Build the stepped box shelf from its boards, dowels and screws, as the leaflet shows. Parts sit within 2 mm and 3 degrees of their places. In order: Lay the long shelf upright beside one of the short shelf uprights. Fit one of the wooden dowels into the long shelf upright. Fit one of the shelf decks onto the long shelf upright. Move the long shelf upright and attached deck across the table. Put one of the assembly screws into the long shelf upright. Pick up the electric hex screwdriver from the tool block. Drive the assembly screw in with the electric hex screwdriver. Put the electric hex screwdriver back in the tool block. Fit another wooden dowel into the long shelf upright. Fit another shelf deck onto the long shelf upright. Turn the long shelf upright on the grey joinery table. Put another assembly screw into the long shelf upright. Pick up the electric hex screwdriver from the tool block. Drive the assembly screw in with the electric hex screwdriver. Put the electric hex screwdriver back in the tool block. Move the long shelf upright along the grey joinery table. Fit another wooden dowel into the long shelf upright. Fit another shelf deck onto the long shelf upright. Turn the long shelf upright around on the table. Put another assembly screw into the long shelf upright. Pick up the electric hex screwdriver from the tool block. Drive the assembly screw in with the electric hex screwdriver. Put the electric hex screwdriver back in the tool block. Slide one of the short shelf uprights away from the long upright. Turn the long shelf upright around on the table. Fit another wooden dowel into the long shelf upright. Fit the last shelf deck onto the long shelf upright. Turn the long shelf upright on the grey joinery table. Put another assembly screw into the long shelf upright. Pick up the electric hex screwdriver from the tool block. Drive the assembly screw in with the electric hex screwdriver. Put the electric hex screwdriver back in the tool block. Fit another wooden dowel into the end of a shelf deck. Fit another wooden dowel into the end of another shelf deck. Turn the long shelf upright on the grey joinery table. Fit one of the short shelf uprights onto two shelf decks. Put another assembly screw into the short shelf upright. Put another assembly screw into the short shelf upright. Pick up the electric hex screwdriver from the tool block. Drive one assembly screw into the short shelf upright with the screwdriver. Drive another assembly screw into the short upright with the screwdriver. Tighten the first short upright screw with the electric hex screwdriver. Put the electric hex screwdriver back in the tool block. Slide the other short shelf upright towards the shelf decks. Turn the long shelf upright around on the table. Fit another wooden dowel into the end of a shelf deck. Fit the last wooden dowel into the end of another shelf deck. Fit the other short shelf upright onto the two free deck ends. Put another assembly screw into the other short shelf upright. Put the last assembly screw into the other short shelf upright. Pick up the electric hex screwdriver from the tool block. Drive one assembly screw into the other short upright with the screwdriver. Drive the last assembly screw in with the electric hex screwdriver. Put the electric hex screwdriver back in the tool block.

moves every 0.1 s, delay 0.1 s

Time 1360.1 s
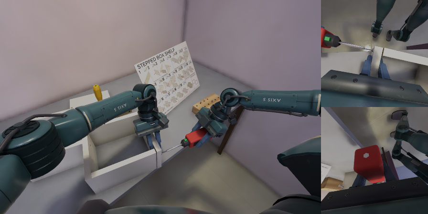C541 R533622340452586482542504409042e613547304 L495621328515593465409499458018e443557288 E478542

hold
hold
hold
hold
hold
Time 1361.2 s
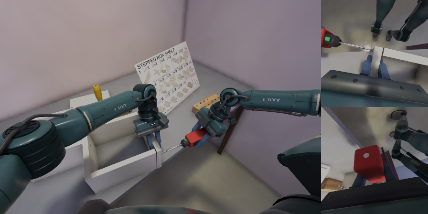C541 R532622340452586481541503409042e612547304 L495621328515593465409499458018e443557288 E478542

hold
hold
hold
hold
hold
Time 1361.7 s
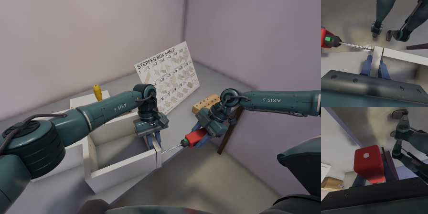C541 R532622340451586482541504409042e613547304 L495621328515593465409499458018e443557288 E478542

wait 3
R493499495
hold
L509500501
hold
hold
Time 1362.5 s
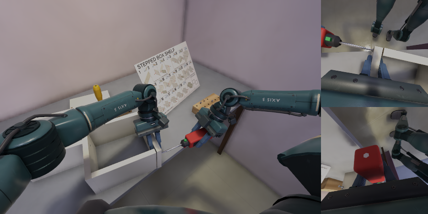C541 R532622339452586481541503409042e612547304 L495621328515593465409499458018e443557288 E478542

hold
hold
hold
hold
hold
